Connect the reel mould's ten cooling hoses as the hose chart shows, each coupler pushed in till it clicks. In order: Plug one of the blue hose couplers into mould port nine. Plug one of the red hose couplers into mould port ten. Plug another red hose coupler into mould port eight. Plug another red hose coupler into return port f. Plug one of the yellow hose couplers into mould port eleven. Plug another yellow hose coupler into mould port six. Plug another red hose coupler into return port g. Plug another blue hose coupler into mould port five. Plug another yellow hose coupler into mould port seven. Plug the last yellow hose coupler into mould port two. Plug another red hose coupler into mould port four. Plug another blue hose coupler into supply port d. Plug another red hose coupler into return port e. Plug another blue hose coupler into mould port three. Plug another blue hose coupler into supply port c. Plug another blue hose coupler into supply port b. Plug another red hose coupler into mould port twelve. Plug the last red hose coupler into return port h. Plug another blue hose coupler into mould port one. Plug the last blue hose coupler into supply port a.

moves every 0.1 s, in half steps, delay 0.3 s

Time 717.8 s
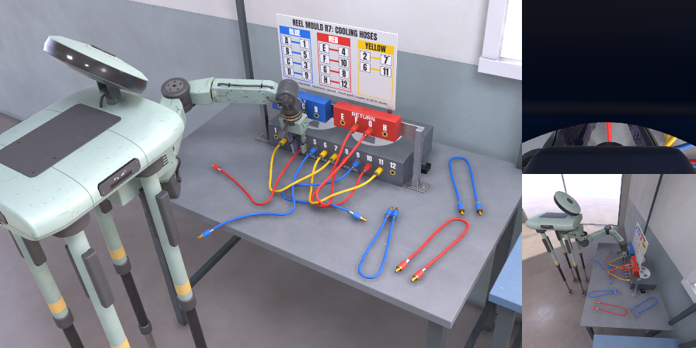C537 R503785667511598516582501442016e407723667

R501500502499500498514
R500500500
hold
hold
R500496500500500500500
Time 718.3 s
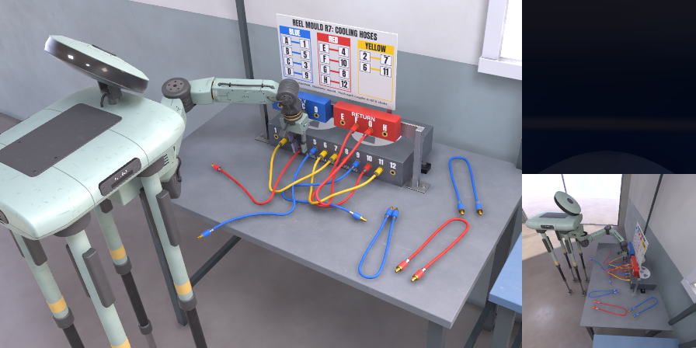C537 R503785668511598516582501442018e407723667

R499478498
R498456492500502500500
R497436466500512500500e496464491
R496428436500524500500
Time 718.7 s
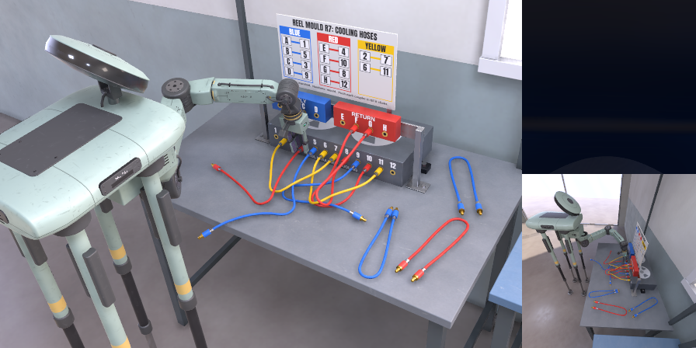C537 R503785668511598516582500442031e406723667

R495426411500532500500
R494434401500534500500
R493438397500536500500e507466488
R494440396500538500500
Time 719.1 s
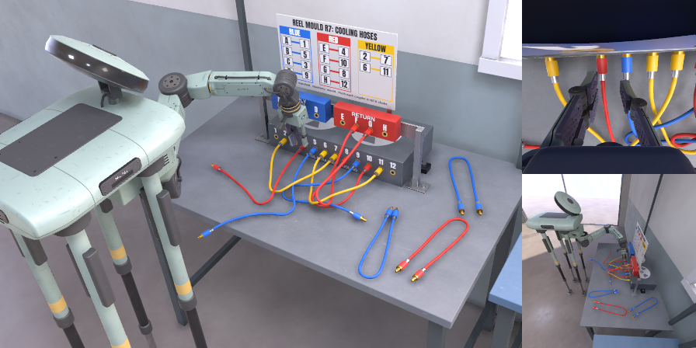C537 R503772660513598515576500435031e406717665

R494444394498538501500
R494450390498538501500
R494458385498538501500e547502495
R495468383498538501500e558512496
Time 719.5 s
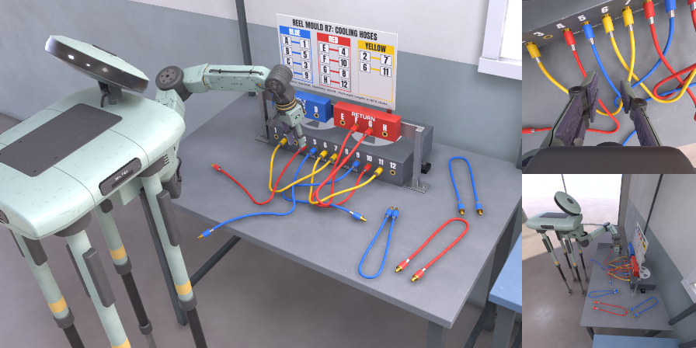C537 R501758639517598512556500417031e407710663

R504482383498540501500
R519496387500542500500
R552502404500544500500
R584504426498546501500e601508465
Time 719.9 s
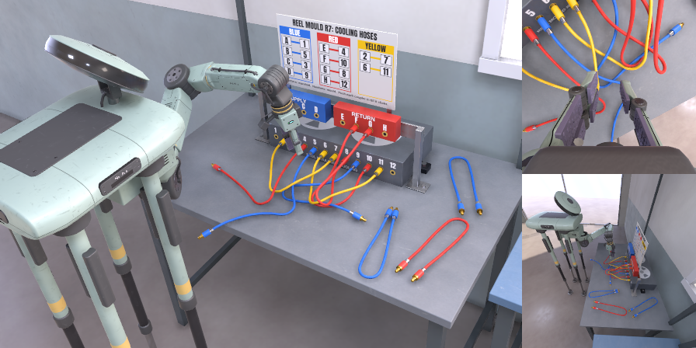C537 R499749615519598506531500405031e416709661

R608506452498544501500e596512460
R617506470499540498500e591518458
R620506478499538498500e587522456
R612514484499536498500e578524456
